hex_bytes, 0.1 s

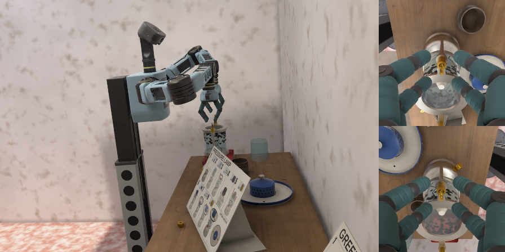R 71 306 1528, 0 100 0, -99 0 14, 24, tips 18 -20 131, 19 20 131, -19 20 131, -19 -20 131. L 105 307 1760, 0 100 -1, 99 0 -14, 24, tips 19 21 131, 19 -20 131, -19 -20 131, -19 21 131. Base. Camera 1414, -2 21 98, 100 9 0

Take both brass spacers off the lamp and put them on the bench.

800802871800800800C728008008008008008008008008008008008007FD80086B800800800C7C800800800800800800800800800800800800800800800
